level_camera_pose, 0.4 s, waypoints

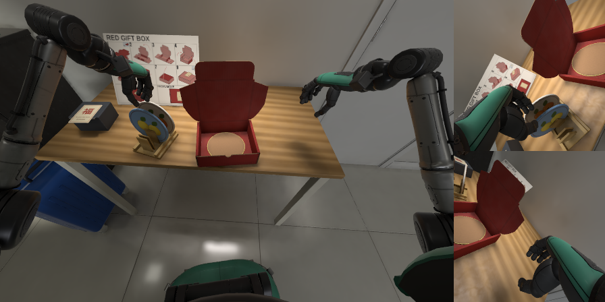R 272 291 423, -9 99 15, -46 -17 87, 47, tips 15 16 124, 21 78 125, 4 77 125, -12 78 121, -28 80 109. L -254 276 422, -21 98 6, -45 -4 -89, 21, tips 15 -29 124, 21 -65 125, 4 -65 125, -12 -65 122, -27 -68 109. Base. Camera 1245, 2 77 63, 100 -2 0
R568573356491599515454483587047t500500500i500500500m500500500r500500500l500500500 L436569355479598506455496411021t500500500i500500500m500500500r500500500l500500500 B500500500

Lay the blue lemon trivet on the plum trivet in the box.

L435577356479598507455496411015t500495499i500502500m500501500r500503500l500503500
